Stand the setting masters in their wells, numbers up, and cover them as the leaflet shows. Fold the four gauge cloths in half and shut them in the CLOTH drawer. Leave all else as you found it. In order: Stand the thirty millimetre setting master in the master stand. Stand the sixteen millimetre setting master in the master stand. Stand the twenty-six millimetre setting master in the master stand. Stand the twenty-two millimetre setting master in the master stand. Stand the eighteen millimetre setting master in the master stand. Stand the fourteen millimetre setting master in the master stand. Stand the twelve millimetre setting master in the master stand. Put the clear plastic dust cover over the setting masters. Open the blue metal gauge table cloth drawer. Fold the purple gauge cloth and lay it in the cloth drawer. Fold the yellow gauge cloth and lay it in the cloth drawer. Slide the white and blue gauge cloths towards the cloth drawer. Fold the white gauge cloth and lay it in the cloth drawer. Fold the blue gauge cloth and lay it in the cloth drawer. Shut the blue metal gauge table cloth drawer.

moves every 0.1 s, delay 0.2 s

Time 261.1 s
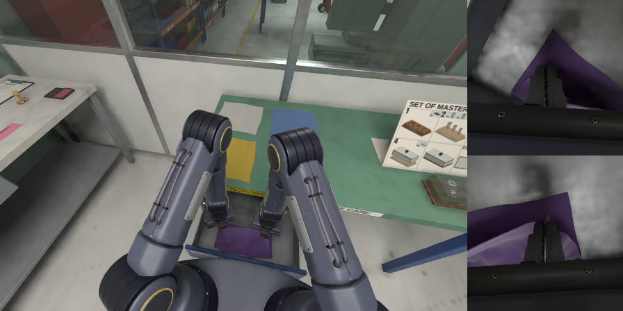C550 R534715321500600500595500469002e532578316 L487715328500600500594500534002e487578330 E510550

hold
R501501500 L500501501
R501503500 L500503503
R501505501 L500505505
R501507502 L500506507
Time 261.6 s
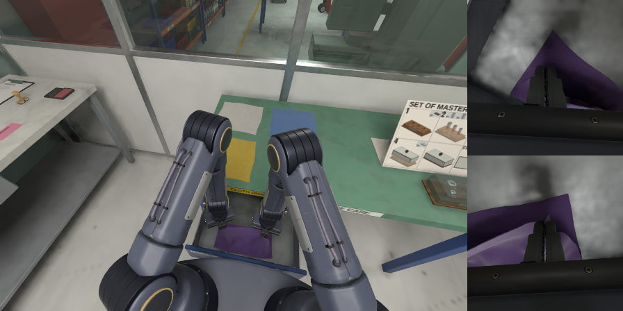C550 R534716321500600500595500469002e533579317 L487716329500600500594500534002e487579331 E510550

R501508502 L501507507500499501500
R501508502 L501507507
R501507502 L501507507
R501507503 L500508506
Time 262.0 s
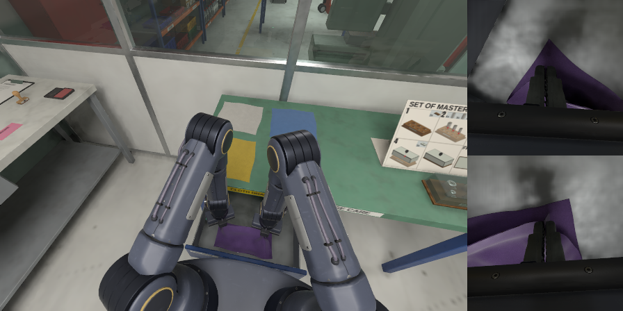C550 R534719322500600500595500469002e533582319 L488718331499600500594501535002e489582331 E510550

R501507503 L500507505
R501506502 L500506504
R501504501 L500505503
R501503500 L500504502
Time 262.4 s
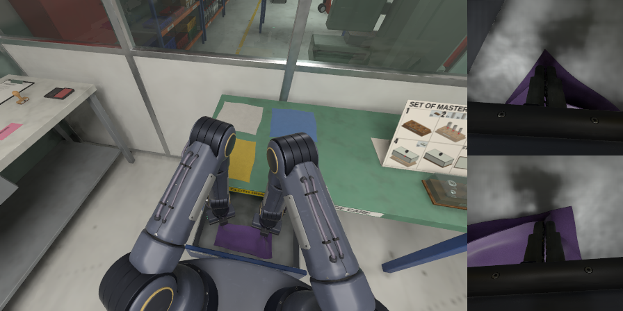C550 R534722324500600500595500469002e533586320 L488722334499600500594501535002e489585333 E510550

hold
hold
hold
hold
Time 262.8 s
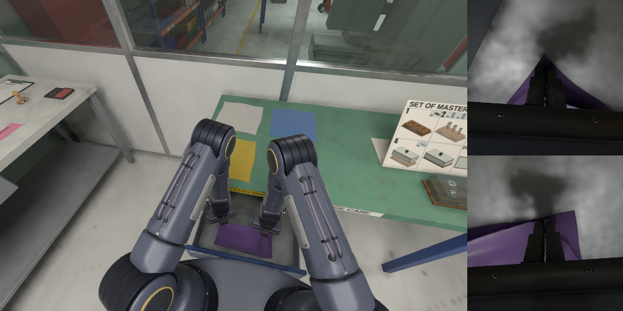C550 R535723324500600500595500470002e534586320 L488723335499600500594501535002e489586333 E510550

R500499500500501500540 L499499500500500500524
R500500500500501500540
R501500499500500500540
R501500499500500500540
R500499499501500500540
R499499499501500500529
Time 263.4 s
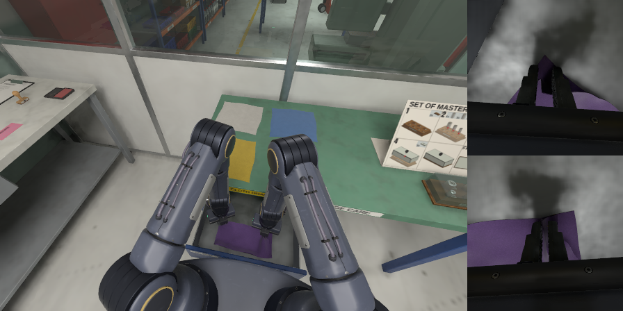C550 R535723324500600500595500469022e534587321 L488723335499600500594501535026e489586333 E510550

R499499499500500500500
hold
hold
hold
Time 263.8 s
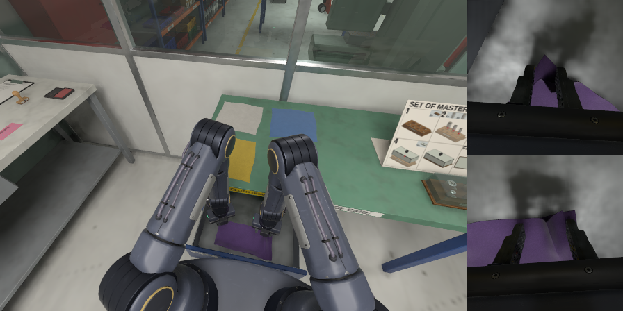C550 R535723324500600500595500469051e534586320 L488723335499600500594501535026e489586333 E510550

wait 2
R500494499 L493499499
R500488499 L486497499
R500481500 L484489500
R500478500 L488481499
R501477499 L492475499
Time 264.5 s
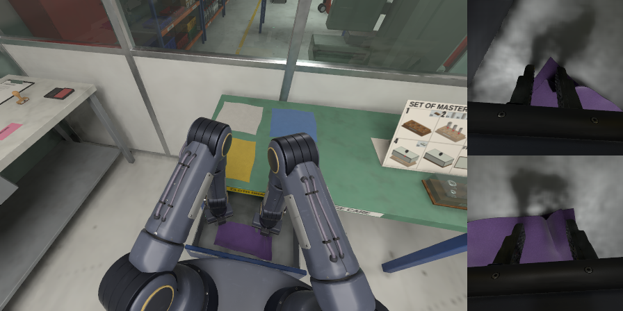C550 R535720324500600500595500469051e534582318 L484722335499600500594501535026e484584334 E510550

R501478499 L496472500500501500500
R501481499500497500500 L498476500500504500500
R501486500500493500500 L499484500500508500500
R502489500500492500500 L499489500500511500500
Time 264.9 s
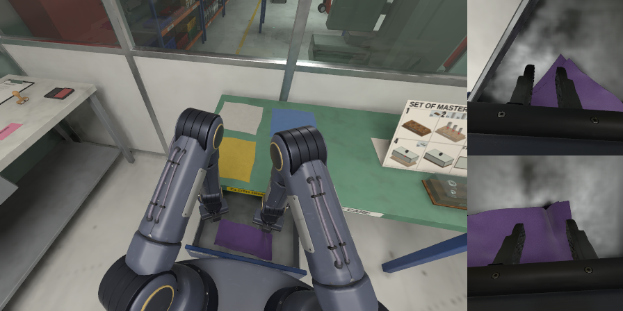C550 R535709324500600500596500471051e534573314 L481711336500600500595500532026e482574330 E510550

R502490500500492500500 L501490501500512500500
R502491499500491500500 L501490500500511500500
R502491499500491500500 L500490499500511500500
R502491499500491500500 L500490500500511500500
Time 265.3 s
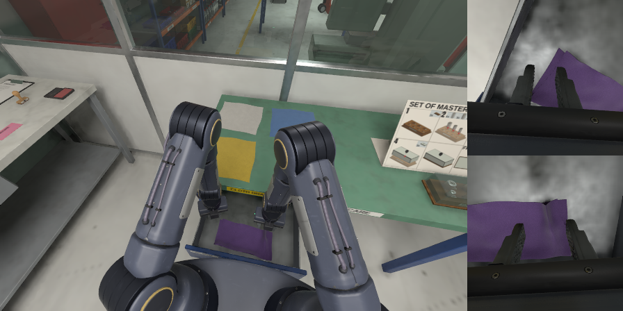C550 R536705324500600500599500483051e535569312 L481706336500600500599500516026e481570327 E510550

R502490500500491500500 L500490500500512500500
R502491500500491500500 L500490500500512500500
R502491500500492500500 L500489500500511500500
R502490500500492499500 L500490500500511500500
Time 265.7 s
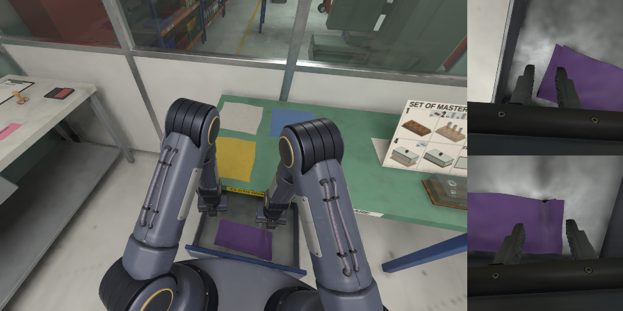C550 R536702324500600500600500495051e536566310 L481703336500600500600500501026e480566325 E510550

R502490499500491499500 L501490500500512500500
R502491500500491500500 L501490500500512500500
R502491500500491500500 L501490500500511500500
R502491500500491500500 L500490500500511500500
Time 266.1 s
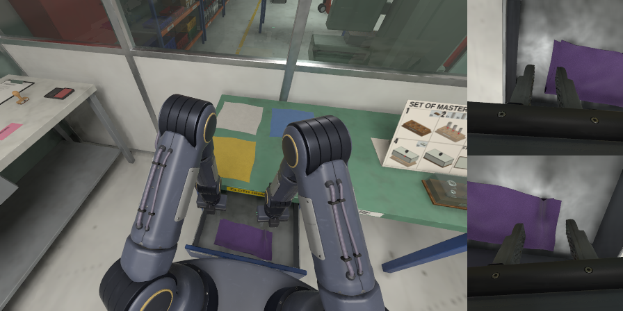C550 R537698325501600500600499508051e538562307 L481699337500600500599500483026e479562323 E510550

R502490500500491500500 L500490500500512500500
R502491499500492500500 L500490500501511500500
R502491499500492500500 L500490500500511500500
R502491499500492500500 L500491500500511500500
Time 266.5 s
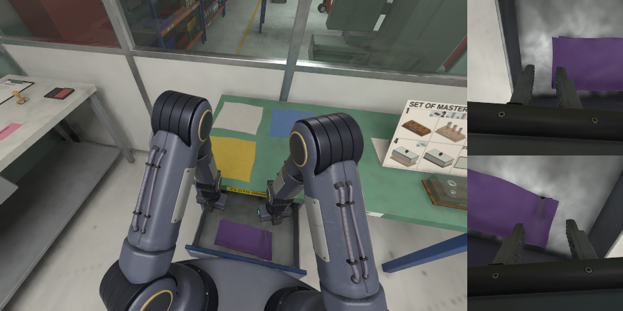C550 R538694325500600500597500522051e539559305 L481694337500600500594500465026e477559320 E510550

R502492500500493500500 L501492500500509500500
R501494500500495500500 L501494500500507500500
R501496499500496500500 L500495500500505500500
L500497499500503500500
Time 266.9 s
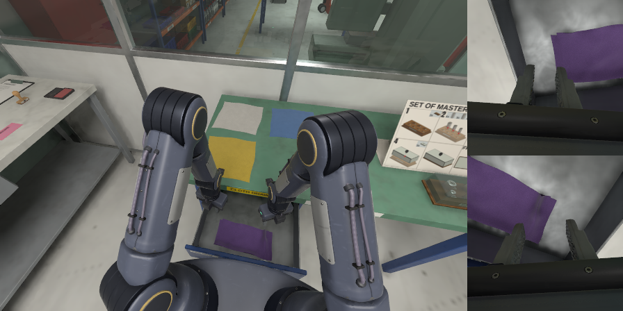C550 R539691325500600500595500532051e541557303 L481691337500600500588500452026e476556318 E510550

hold
hold
R500499500
R500498500500499500491 L500499500500500500516
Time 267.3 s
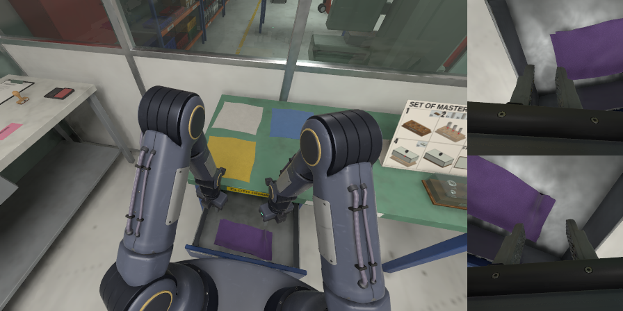C550 R539690325500600500594500534051e542556303 L481690337500600500587500450026e475556318 E510550

R498495502501497500500 L499496502500503500500
R497491505501494500500 L498492504501507500500
R496486509500490500500 L496488507501510500500
R494483512500487500500 L496485509500513500500
R494482513500486500500 L496484510500514500500
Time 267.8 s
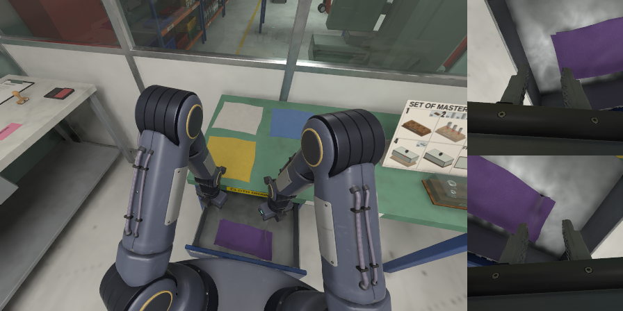C550 R538687328500600500591500542042e542554301 L480687339500600501582500442042e473554316 E510550

R494482512500486500500 L496484509500514500500
R494481513500486500500 L496484510500514500500
R494483513500487500500 L495484509500514501500
R494485517500487500500 L495485511500514501500
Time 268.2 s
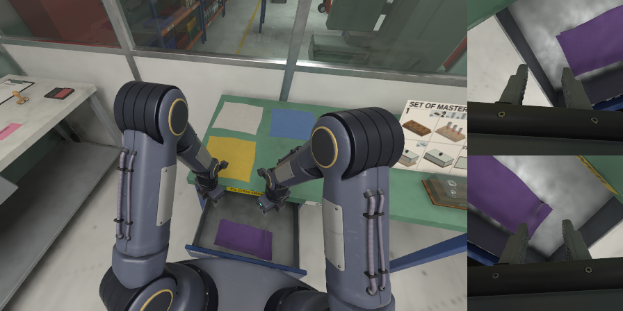C550 R535679333500600500579500561042e545551298 L479680344501600500568500426042e466550314 E510550

R493488521500487500500 L496486513500514500500
R492492526500488500500 L496489518500514500500
R491496530500489500500e498512512 L496491524500514500500e492504505
R491497534500488500500e497515515 L496495530500514500500
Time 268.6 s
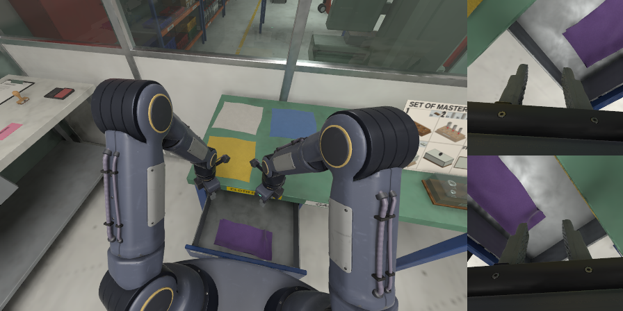C550 R532674343500600500566500575042e547552299 L477675350500600500550500414042e461549313 E510550

R491498535500488500500e499517517 L496498534500514500500
R492498535501489501500e500518518 L496498536501514500500
R492499535501489501500 L496498536501514500500
R491498535501489500500 L496498537500514500500
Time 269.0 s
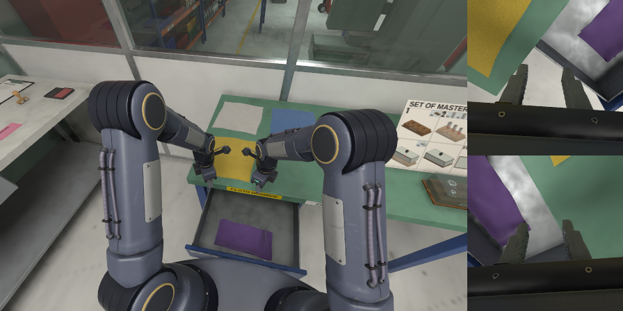C550 R528673358500600500552500585042e546558306 L475673365500600500531500405042e458553318 E510550

R491498535500489500500 L495499537500514500500
R491498536500489500500 L496498536501514500500
R492499535501488500500 L496498536501514500500
R491498535501488500500 L496498537501514500500
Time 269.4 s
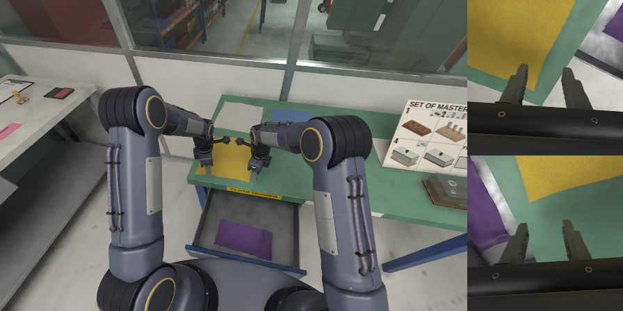C550 R524672374500600499537501593042e545568313 L473673381500600500510500400042e455561325 E510550

R491499535501489500500 L496499537500514500500
R492504533501490500500 L497503534500513500500
R493510528500492500500 L497508529501511500500
R495516520500495500500 L498515522501507500500
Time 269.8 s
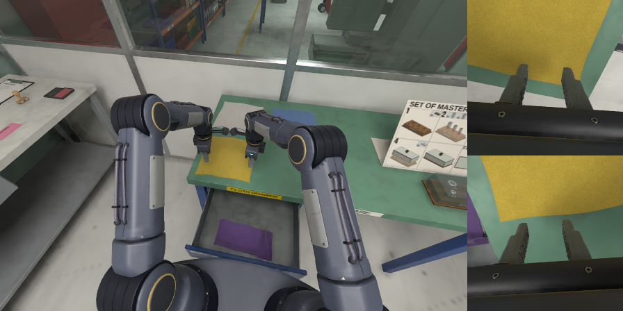C550 R520673389500600500521500598042e543582320 L471673397500600500489500401042e453572333 E510550

R497521513 L499521514
R498520508 L501521508
R499515505 L501515505
R499507502 L501507501
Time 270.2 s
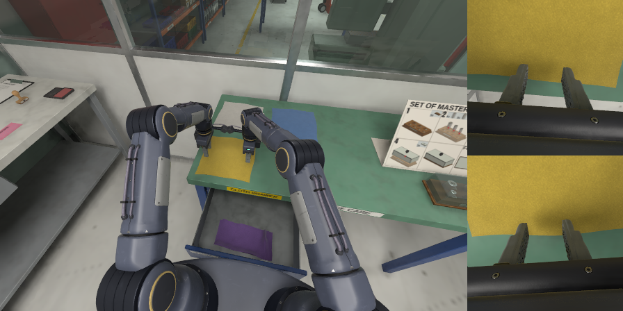C550 R518680396500600499517500599042e540597325 L470680404500600500483500402042e454582338 E510550

L500501499
hold
hold
hold
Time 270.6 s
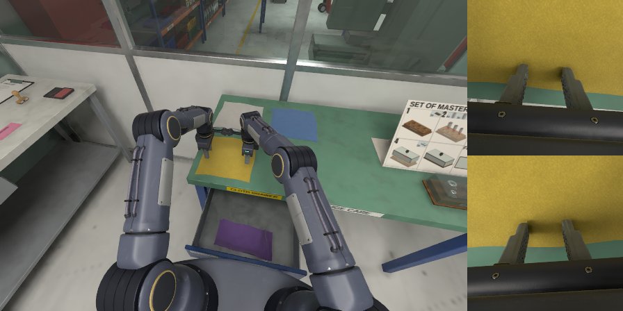C550 R518683397500600500517500599042e539600325 L470683405500600500483500401042e454584339 E510550

hold
L501499499
R502499498
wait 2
L501499498
hold
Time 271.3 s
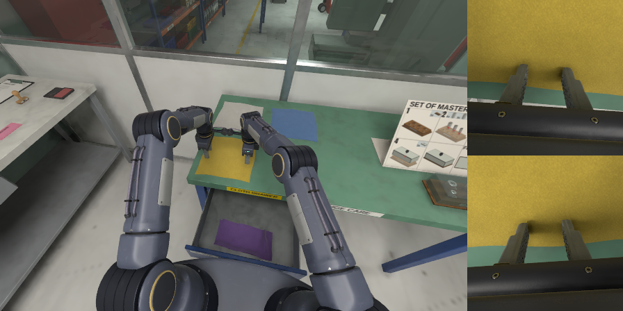C550 R518683397500600500517500599042e539599325 L470683405500600500483500401042e454584339 E510550

hold
R500500498 L501500499
R500502498 L501502499
R501504498 L500503499
R501504499 L500503499
R501504498 L500503499
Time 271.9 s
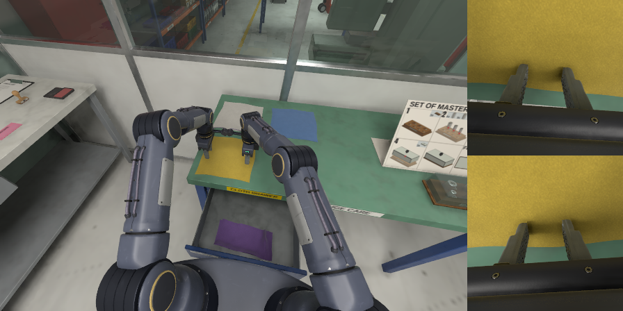C550 R518684397500600500517500599042e539600325 L470684405500600500483500401042e454584339 E510550

R501505498 L500503499
hold
L500504499
hold
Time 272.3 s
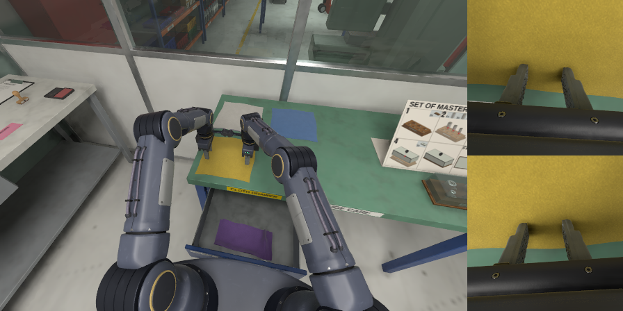C550 R518684397500600500517500599042e539601326 L470684406500600500483500401042e455585340 E510550

hold
L500503499
hold
hold
R501504498500500500493 L500503499500500500493
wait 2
L500502499500500500497
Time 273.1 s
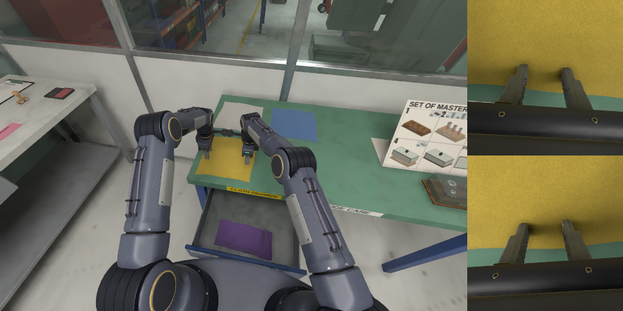C550 R518684397500600500517500599038e539601326 L470684406500600500483500401036e455585340 E510550

R501504499500500500497
hold
L500503498
hold
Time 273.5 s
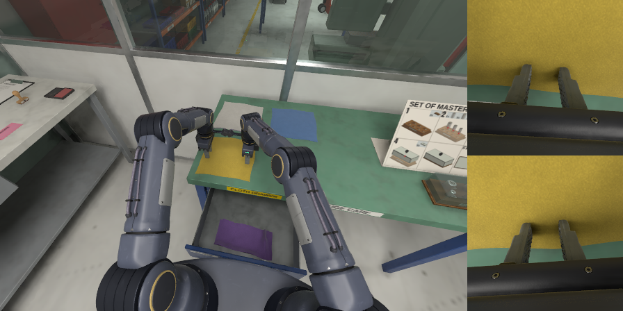C550 R518684397500600500517500599033e539601326 L470684406500600500483500401033e455585340 E510550

R500499499 L500499499
hold
hold
hold
hold
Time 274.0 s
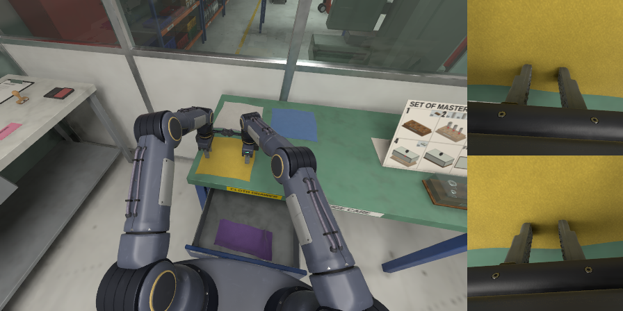C550 R518684397500600500517500599032e539601325 L470684405500600500483500401033e455585339 E510550

R501500498500500500493 L501500499500500500493
R501501498 L501501499
R501503499 L500502499
R501504499500500500504 L500503499500500500497
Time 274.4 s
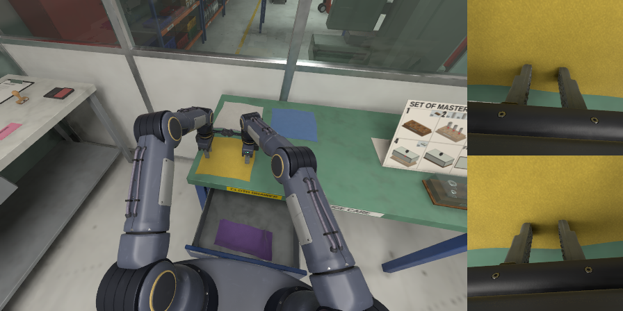C550 R518684397500600500517500599027e539601325 L470684405500600500483500401026e455585340 E510550

R501505498500500500497
hold
hold
R501504498500500500508 L500504499
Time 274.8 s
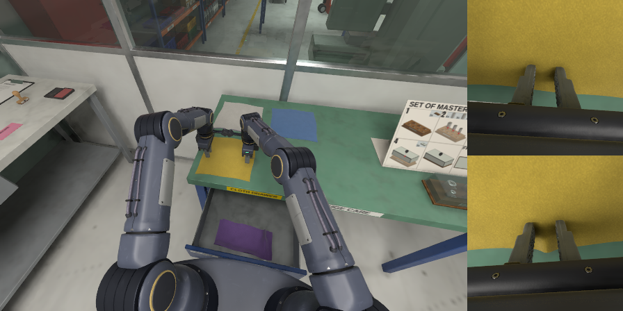C550 R518684398500600500517500599026e539601326 L470684406500600500483500401023e455585340 E510550

hold
L500504499500500500503
hold
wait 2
L500504499500500500503
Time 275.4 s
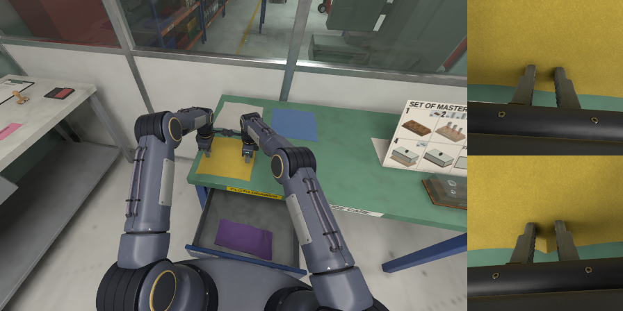C550 R518684398500600500517500599024e539601326 L470684406500600500483500401024e455586340 E510550

L500504498500500500497
hold
hold
R501499498 L500498497
R501495498500500501500 L500494496499500500500
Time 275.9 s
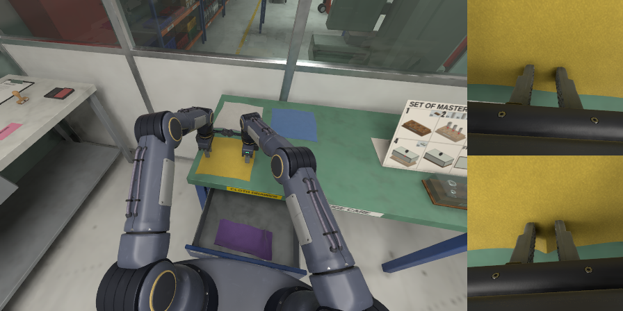C550 R518684397500600500517500599024e539601326 L470684406500600500483500401027e455585340 E510550

R501494498 L501493497
L501495497500500500507
hold
hold
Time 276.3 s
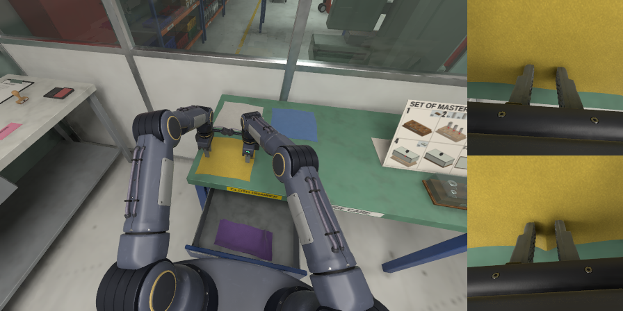C550 R518683397500600500517500599024e540599325 L470683405500600500483500401023e454584339 E510550

hold
hold
hold
R501500499500500500520 L501499499500500500520
hold
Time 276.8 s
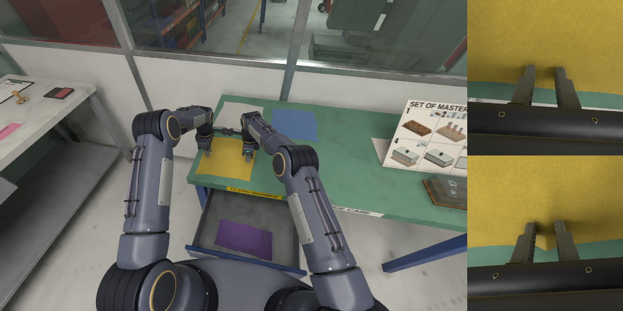C550 R518683397500600500517500599024e540599325 L470683405500600500483500401031e454584339 E510550

hold
hold
hold
hold
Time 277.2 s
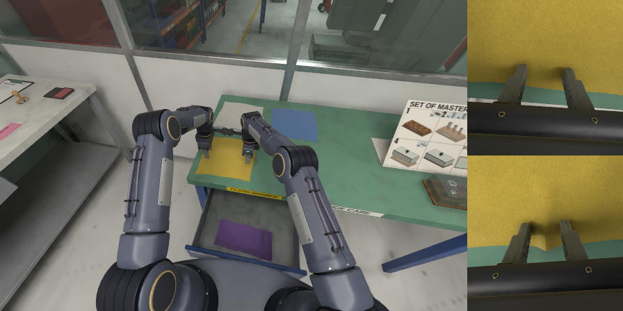C550 R518683397500600500517500599044e540599325 L470683405500600500483500401044e454584339 E510550

hold
hold
R501500498
R501501498
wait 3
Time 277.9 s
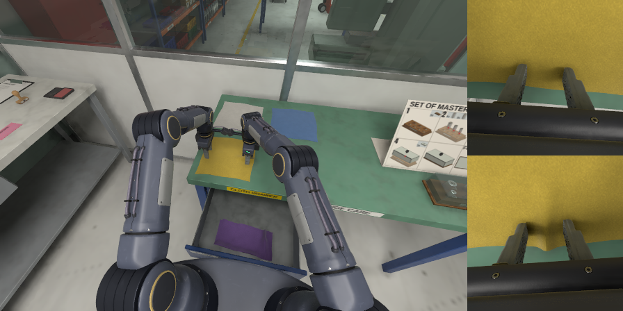C550 R518684397500600500517500599044e540600325 L470683405500600500483500401044e454584339 E510550

R500500498
R500502498500500499500
R500504498
R501504499
R501505498
hold
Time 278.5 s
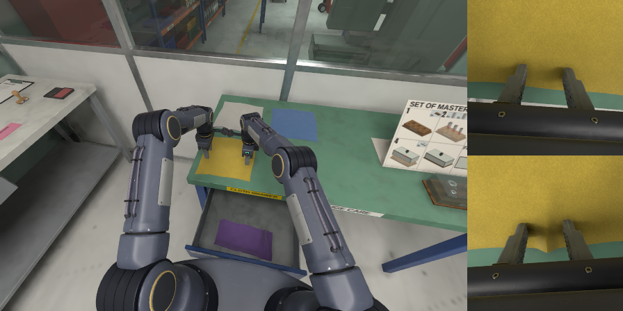C550 R518684397501600500517500599044e539601325 L470683405500600500483500401044e454584339 E510550

hold
hold
R501504498
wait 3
R501504498500500501493
hold
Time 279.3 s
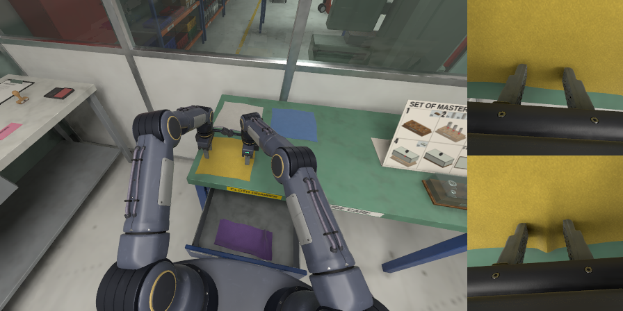C550 R518684397501600500517500599044e539601326 L471683405500600500483500401044e455584339 E510550

R501504498500500500500
R501504498500500500504
R501504498500500500504
R501504498500500500504
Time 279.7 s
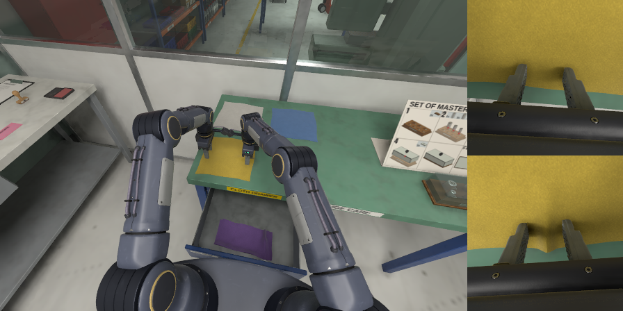C550 R518684397500600500517500599038e540600326 L471683405500600500483500401044e455584339 E510550

hold
R501504498500500500504
hold
R501504498500500500504
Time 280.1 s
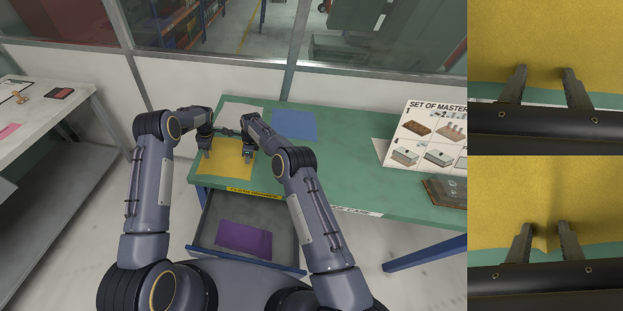C550 R518684397500600500517500599028e539600326 L471683405500600500483500401044e455584339 E510550

hold
R501504498500500500504
hold
R501505498500500500504
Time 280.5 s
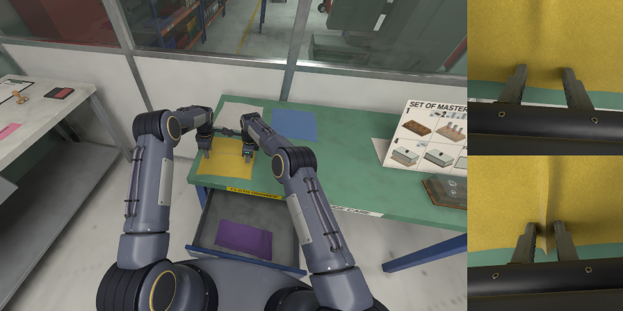C550 R518684397500600500517500598017e539600326 L471683405500600500483500401044e455584339 E510550

hold
R501504498500500500504
hold
R501504498500500500504
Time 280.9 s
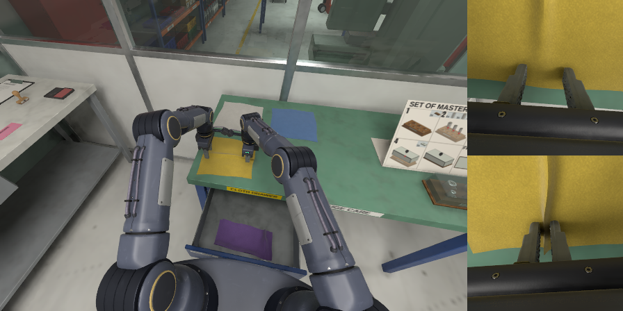C550 R518684397501600500517500598007e539601326 L471683405500600500483500401044e455584339 E510550

hold
R501504497500500500504
hold
hold
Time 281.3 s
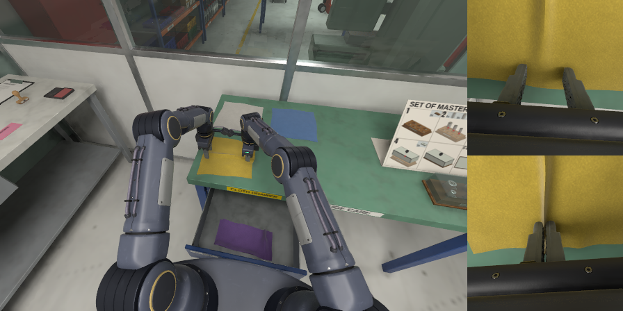C550 R518684397501600501518499598002e539600325 L471683405500600500483500401044e455584339 E510550

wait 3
R501505497
hold
hold
L503502498
L505504497501500500500
L504503497
hold
